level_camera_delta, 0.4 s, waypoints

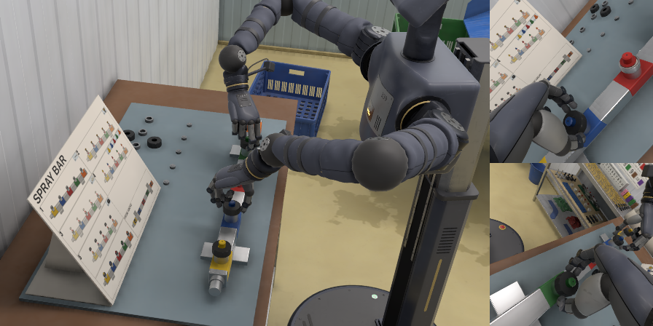R 60 958 1486, 0 100 0, 36 0 -93, 43, tips 15 18 125, 24 76 126, 6 76 125, -10 40 66, -21 39 59. L 22 958 1207, 0 100 0, 91 -1 -41, 42, tips 15 -18 124, 24 -75 125, 7 -76 126, -10 -40 65, -22 -39 59. Camera 1063, 3 57 82, 100 -5 0

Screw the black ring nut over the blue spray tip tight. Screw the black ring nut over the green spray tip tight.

R500501499500425500501t500500500i500500500m500500500l500500500 L497499498500424500499t501499500i500500500m500500500r500500500
